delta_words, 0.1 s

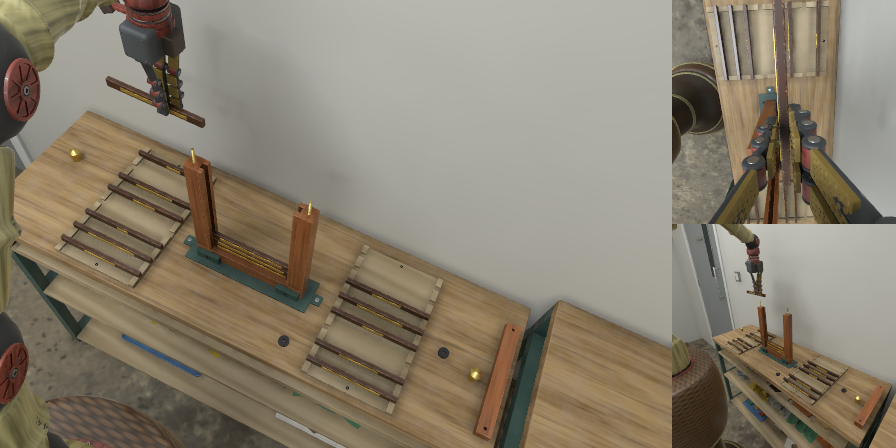R -217 718 710, 0 100 1, 42 -1 91, 10. Base. Camera 1103, 10 83 55, 99 -12 0

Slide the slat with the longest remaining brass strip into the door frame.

R right 45 up 18 near 33 tipleft 1 close 10 B500500500
